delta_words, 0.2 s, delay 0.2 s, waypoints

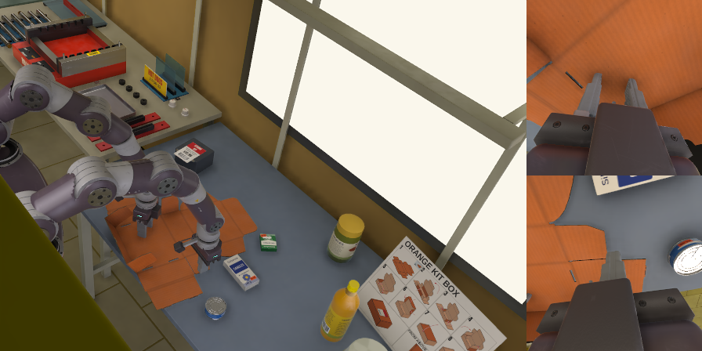R 44 1314 1038, 1 100 0, 60 0 -80, 0. L -159 1344 1196, 0 100 0, -25 0 -97, 39. Base. Camera 1358, 12 65 75, 98 -17 0

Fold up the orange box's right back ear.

R right 14 down 32 away 4 tipaway 1 cw 6 open 1 L down 12 tipaway 0 B500499500
